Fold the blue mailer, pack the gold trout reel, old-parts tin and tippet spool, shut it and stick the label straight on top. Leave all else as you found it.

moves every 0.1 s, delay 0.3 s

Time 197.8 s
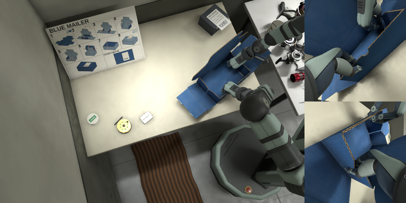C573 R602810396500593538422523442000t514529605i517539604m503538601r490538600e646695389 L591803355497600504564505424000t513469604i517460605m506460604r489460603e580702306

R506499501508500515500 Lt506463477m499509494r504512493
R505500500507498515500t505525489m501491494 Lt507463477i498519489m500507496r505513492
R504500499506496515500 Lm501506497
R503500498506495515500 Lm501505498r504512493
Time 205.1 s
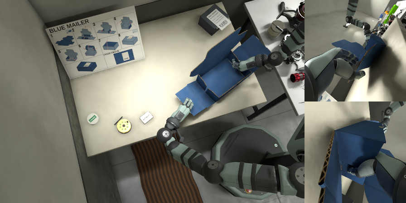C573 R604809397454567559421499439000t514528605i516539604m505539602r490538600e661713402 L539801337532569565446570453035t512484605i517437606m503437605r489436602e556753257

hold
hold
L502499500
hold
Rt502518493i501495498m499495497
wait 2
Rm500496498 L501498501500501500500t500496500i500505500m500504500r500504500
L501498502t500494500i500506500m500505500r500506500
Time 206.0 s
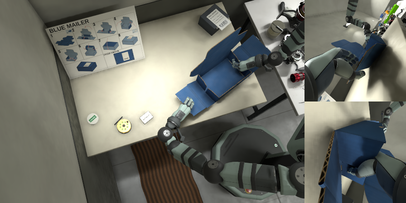C573 R604809397454567559421499439000t514528605i517539604m505539602r490538600e661713402 L540801338532569565446570453035t512484605i517437606m503437605r489436602e556753257

L500499503500501500500i500506500m500505500
L499499503500501500500t500495500i500506500m500505500r500506500
L500499503499502500500t500495500i500506500m500505500r500506500
L501499503i500507500m500505500r500506500
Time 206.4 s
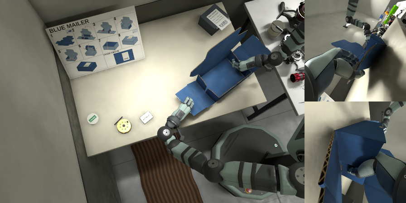C573 R604809397454567559421499439000t514528605i518539604m503539602r490538600e661713402 L540801338532569565446570453028t512481605i517441606m503440605r489440602e556753258

L500499503500501501500t500496500i500507500m500506500r500506500
L500499502500502501500t500495500i500507500m500506500r500506500
L501498501500501500500t500495500i500507500m500506500r500506500
Lt500500499i500503500m500506500r500506500
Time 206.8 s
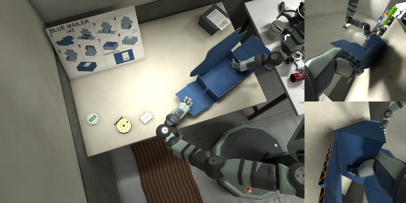C573 R604809397454567559421499439000t514528605i518539604m503539602r490538600e661713402 L539801340534569564445570454016t513475605i517448606m503446606r489447602e557755261

Li500502499m500506500r500506500
Lt500494498i500507498m500501499r500505499
L501499500t501483495i499511496m500502498r500505499
Lt503475491i499516494m500504497
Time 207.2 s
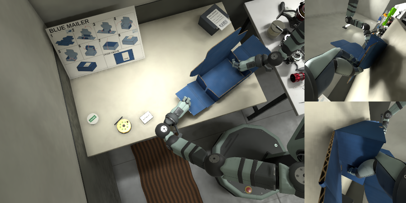C573 R604809397454567559421499439000t514528605i518539604m503539602r490538600e661713402 L539801341534569563444569455008t513473605i518453607m503453606r489454603e558755263

Lt503475490i498518492m500505497
Li496518492m500505497r501504498
Lt501478490r501505498
hold
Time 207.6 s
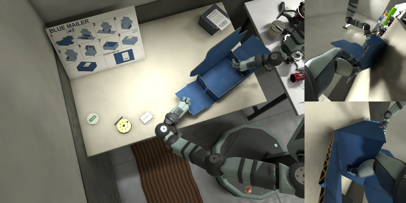C573 R604809397454567559421499439000t514528605i518539604m503539602r490538600e661713402 L538800341534569564444570455001t513469603i520455606m503456604r489459602e558755263

Lm501504498
Rt501517494m501495496 Lr502506497
hold
L503497502497501503500
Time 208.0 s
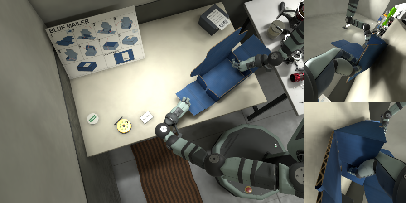C573 R604808397454567559421499439000t515528605i518539604m503539602r490538600e661713402 L538800340535569564444570455000t513468603i519456606m503457604r489460602e558755263

L506490505491502507500
L508484506486503511500
L508483506485502512500
L509485506485502512500
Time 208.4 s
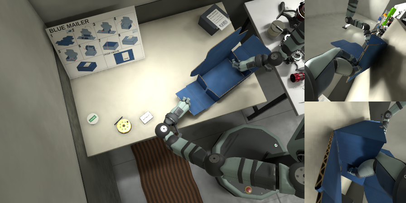C573 R604809397454567559421499439000t515528605i518539604m503539601r490538600e661713402 L539800341534570563443568454000t513468604i519456606m504457604r489460602e558754263

Ri498494497 L510487505484501512500
L510489505484501512500e501446518
L510489506484501512500
Rt501518494i500496498 L510490507484501512500
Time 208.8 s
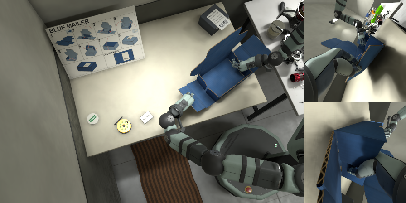C573 R604809397454567559421499439000t515528605i518539604m503539601r490538600e661713402 L542794344523586546431548445000t513469604i519457606m504457604r489460602e551732265

L511490508484500512500m500502499r502506497
L513492509484500512500
L514493510484500512500
L515494511484499512500
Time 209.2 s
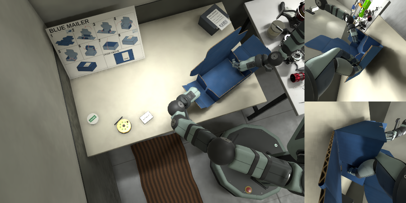C573 R604808397454567559421499439000t514528605i516538604m503539601r490538600e661713402 L545790346506596526424521439000t513469604i519458606m504458603r489460602e554709273

L516495512484499511500
L517496513485499510500
L518499514488499509500t501477490i498513494r500505497
L519502514490499508500i498512494
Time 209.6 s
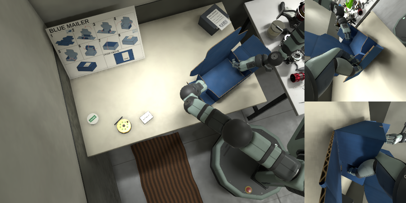C573 R604808397454567559421499439000t514528605i517538604m503539601r490538600e661713402 L550787350488599504423493437000t514469604i518458605m503458603r490459602e564696286

L518504513491499506500
L516505512493499503500i499511495
L514507511496499501500i499510495
L512509509497499500500
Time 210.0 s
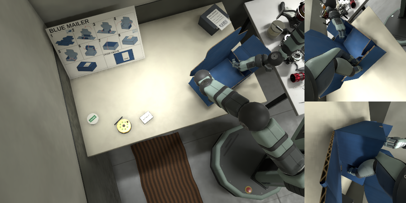C573 R604808397454567559421499439000t514528605i517538604m503539601r490538600e661713402 L557787355474595486426471440000t513470604i517460605m503458603r490459601e576691298

L512510508498499500500i495510495
L510508507498499499500i494511495
Lr502507496
Lr502508496
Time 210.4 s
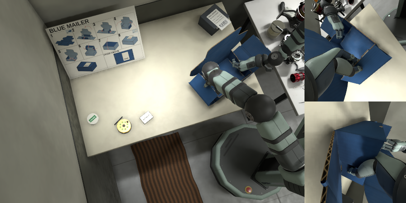C573 R604809397454567559421499439000t514528605i517538604m503539601r490538600e661713402 L563789359470593478428463442000t513470604i522461604m503458603r489458601e582694304

hold
hold
hold
L496496496503500497500t503479492i497511495r501506497
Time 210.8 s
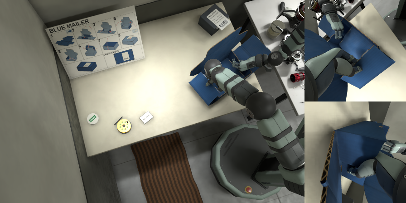C573 R604809397454567559421499439000t514528605i517538604m503539601r490538600e661713402 L565791361470592475428461442000t512470604i519459605m503458604r490458602e583696306

L491491493505500494500t501491497i498504498m500501500r501503499
L488489491506500493500t500501500i500499500m500499500r501500500
L487489490506500492500r500499500
L486487488508500491500t500501500i501499501m500499500
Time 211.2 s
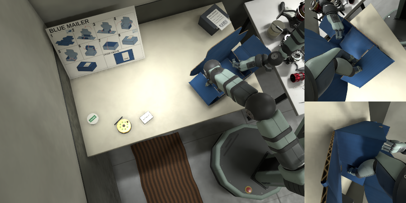C573 R604809397454567559421499439000t514528605i517539604m503539601r490538600e661713402 L564790360471593477428463442000t512470604i519460605m503458604r489458602e582695305

L484485486509500490500i500499501m500498500r499499500
L482484485509499489500t500502500i500498501m500497500r500497500
L482484484510499488500t500505500i500494500m500493500r500493500
L481482483510499488500t500508500i499489500m500490501r501492500
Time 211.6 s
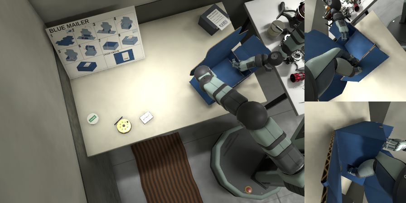C573 R604809397454567559421499439000t514528605i517539604m503539601r490538600e661713402 L558785356483598487424478439003t512472604i519457606m503456604r489457602e574694297

L480480482510498488500t500510500i500485499m500488501r500489500
L477486478510498489500t500510500i499484499m500487501r500490500
L473496473509499489500t500511500i499485499m500488501r500489500
L468507467508500489500t500511500i499488500m500488501r500488500
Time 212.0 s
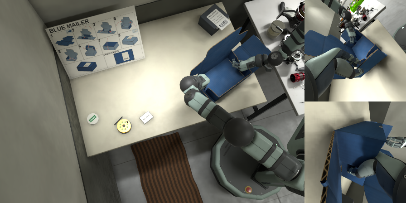C573 R604809397454567559421499439000t514528605i517539604m503539601r490538600e661713402 L551777351500600500423500436016t512478604i519451607m503448604r490449602e564695285

L467512465508500491500t500512500i500489500m500489500r500487500
L479509476505500495500t501512500i500489500m500489500r500486500
L494503491502500498500i500492500m500492500r500490500
Lt500503500
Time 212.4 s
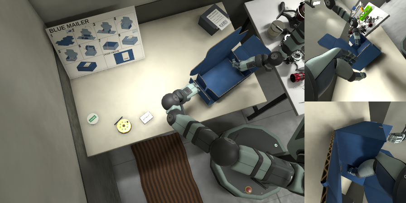C573 R604809397454567559421499439000t514528605i517539604m503539601r490538600e661713402 L538777339516598514426521436046t512491605i518433606m503432606r490435602e554706271

hold
Lt500498500r500499500
hold
L501501500
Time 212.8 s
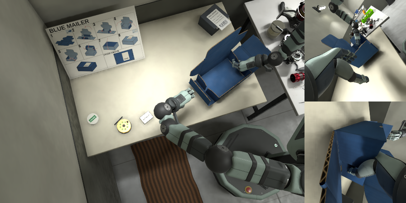C573 R604809397454567559421499439000t514528605i517539604m503539601r490538600e661713402 L535778336520597517427526437065t513500605i518423606m503423605r489423602e551713266

L505514504501502498500
L511531509503503496500
L517531512504503496500
L522518515503501496500
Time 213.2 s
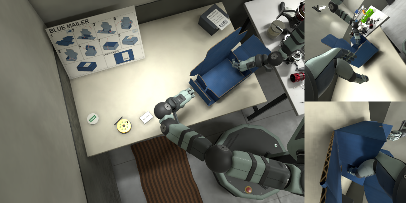C573 R604808397454567559421499439000t514528605i517539604m503539601r490538600e661713402 L535779336520597517427526437063t513499605i518423606m503423605r489422602e551713266

L524504517502500498500
L525497517501500499500
L524493517501500499500
L524493516
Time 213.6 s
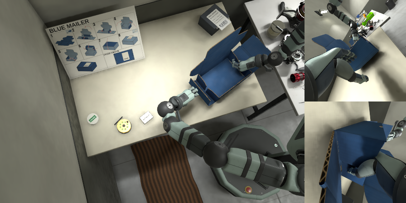C573 R604809397454567559421499439000t514528605i517539604m503539601r490538600e661713402 L542790342527594520427534441063t513499605i518423606m503423605r489422602e552724270

L524494516501500500500
L524497516501500500500
L524501516
L523505516
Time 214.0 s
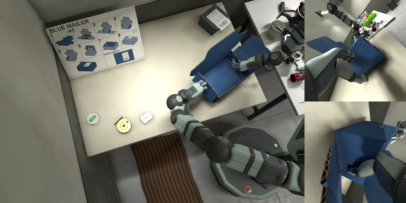C573 R604809397454567559421499439000t514528605i517539604m503539601r490538600e661713402 L553787350527594522427535441063t513499605i518423606m503423605r489422602e553719274

L523507516
Rt500518494i500495498m501494496 L523508516
L516505511i500499499
hold
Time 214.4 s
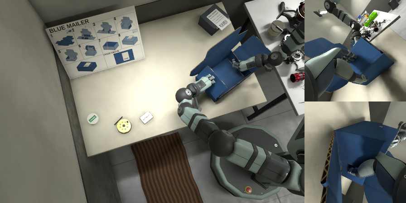C573 R604809397454567559421499439000t514528605i517539604m503539601r490538600e661713402 L562788357528594522427535441063t513499605i518423606m503423605r489422602e555717279

hold
hold
hold
Li500500501
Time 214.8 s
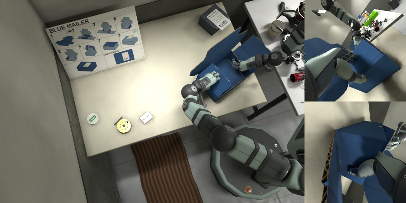C573 R604809397454567559421499439000t514528605i517539604m504539601r490538600e661713402 L568790361528594522427535441063t513499605i518422605m503423605r489422602e557717283

hold
L500500499
Li500501500
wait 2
L505508502501500499500
L509516505
R500501499 L509522505500500500500
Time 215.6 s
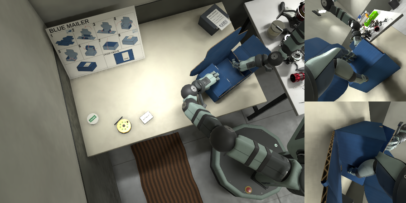C573 R604809397454567559421499439000t514528605i517539604m504539601r490538600e661713402 L567790361528594522427535442063t513499605i518423605m503423605r489422602e557718283

L506522503498500502500
L502522500495500506500
R501501500 L499519498494500508500
L499511497495500506500
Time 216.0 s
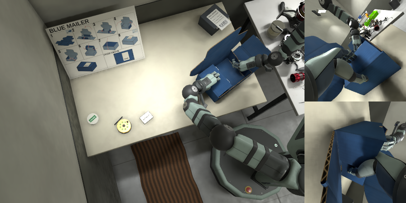C573 R604809397454567559421499439000t514528605i517539604m504539601r490538600e661713402 L570796363529593523427537442063t513499605i518423605m503423605r489422602e558723285

hold
hold
R500502499 L500502498498500502500t500499500i500499500r500502500
R501503499 L499504498497500504500t500495500r500505500
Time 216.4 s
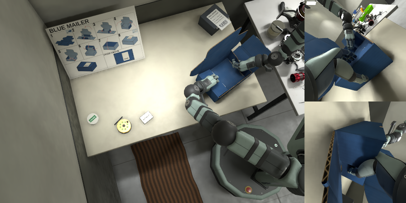C573 R604809397454567559421499439000t514528605i517539604m504539601r490538600e661713402 L570804362521596516425526440064t513499605i518423605m503422605r489422602e560723289

R501503499 L498504498496500505500r500505500
R501504499 L498504497496500505500t500495500r500501500e500496502
R501504499t502518494i499494498 Lt499500500e501498500
L499501498t500494500i500505500m500502500r500501500
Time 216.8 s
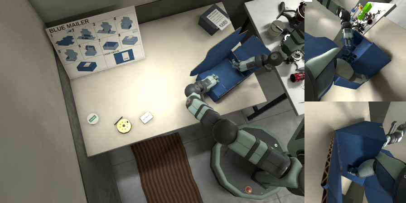C573 R604809397454567559421499439000t513528605i517539604m504539601r490538600e661713402 L569804362518597514424523439063t513497605i518422605m503422605r489424602e561722290

hold
Lt500494500m500504500
Lt500495500i500506501m500505500
L500500499499500502500t500496500m500505500
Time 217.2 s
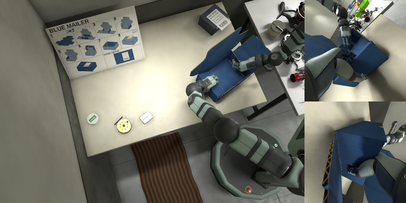C573 R604809397454567559421499439000t513528605i517539604m504539601r490538600e661713402 L568805362514598511423517439059t512493605i518422605m503422605r489424602e562720291

L500502499497500504500t500496500i500506500m500505500r500501500
L499503499495500506500i500506500r500501500
L499504498494500507500t500497500m500504500r500501500
L499503498495500507500t500496499i500506500m500505500r500501500
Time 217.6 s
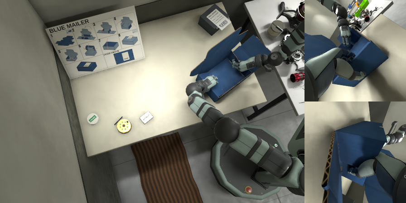C573 R604809397454567559421499439000t513528605i516539604m504539601r490538600e661713402 L569806362513599510423516438049t513486605i518425606m503425605r489425602e562720291

Lr500501500
Lt500496499i500505499m500504499r500501500
Li500505500m500504500r500501500
Lt500498500i500505500m500504500r500501500
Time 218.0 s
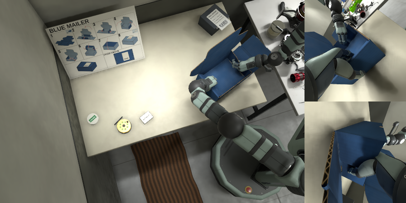C573 R604809397454567559421499439000t513528605i516539604m504539601r490538600e661713402 L568807361504600503422505438040t513482604i518430606m503429605r490426602e565716295

Lt500498500i500505500m500504500r500501500
L499500498499500500500t500498500m500504500r500501500
L498501498499500501500t500498500i500505500r500501500
L498502498499500501500t500498499i500505499m500504499r500501500
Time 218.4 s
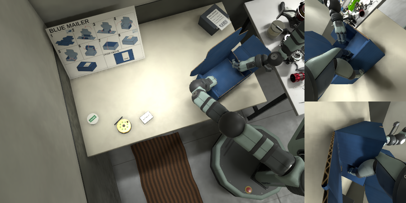C573 R604809397454567559421499439000t513528605i516539604m504539601r490538600e661713402 L568807361503600502422504438034t513479604i518433606m503432605r490428602e565716295

Rt503518494i500495498 L498502498499500501500t500497499i500505499m500504499r500501500
L497503497499500501500t500496499i500505499m500504499r500501500
L497502497499500502500t500496500i500505500r500501500
L497502497t500496499i500506499m500504499r500502500
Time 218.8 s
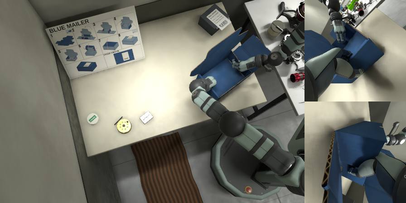C573 R604809397454567559421499439000t513528605i516539604m504539601r490538600e661713402 L567808361502600501422502438029t513477603i518436606m503435605r490429602e565716295

Lt500496499i500507499m500504500
Lt500496499m500505500r500502500
Lt500496499i499508499r500502500
Lt501495499m500505499r500502500
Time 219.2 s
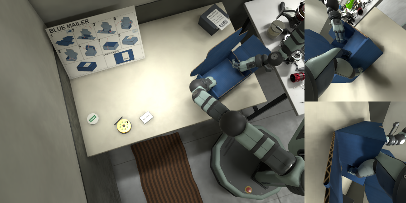C573 R604809397454567559421499439000t514529605i516540605m504539602r490538600e661713402 L567808361500600500422500438023t513472603i518436605m503436605r490430602e566716296

Lt501494498i499509498r500502500
Lt501494498m500506499r500502500
Lt501493497i500510498r500503500
Lt501492497i500510498
Lt501491497m500506499r500503500
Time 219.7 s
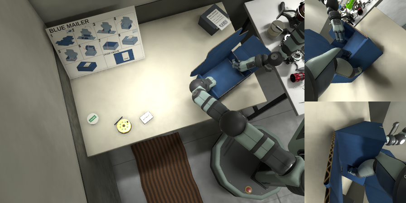C573 R604809397454567559421499439000t514529605i516540605m504539602r490538600e660713402 L567808361500600500422500438021t513470602i517437605m503436605r490433602e566716296

Lt501490496i500511498m500507498r500503500
Lt501489496i500512498r500503499
Lt501488495r500503499
Lt501487495i499513497m501507498
Lt501486494i499514497m501508498
Lt502485494
Lt502484493i499515496r500503500
Lt502483493
Lt502482492i499516496m500509498
